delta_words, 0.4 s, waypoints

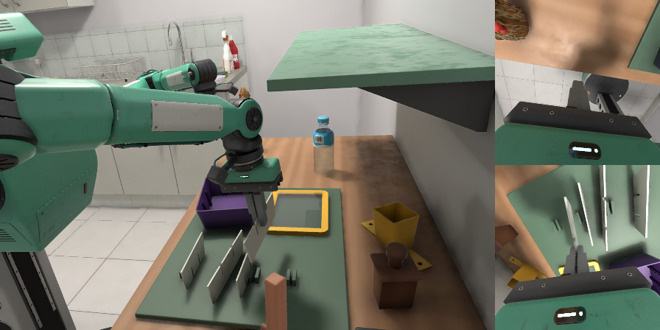R -13 388 607, 12 99 -2, -93 12 34, 2. L -157 388 1144, 1 100 -1, -20 -1 -98, 0. Base. Camera 514, -4 41 91, 100 10 0

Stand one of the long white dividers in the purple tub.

R left 67 up 5 away 153 ccw 12 tipleft 4 close 1 L right 0
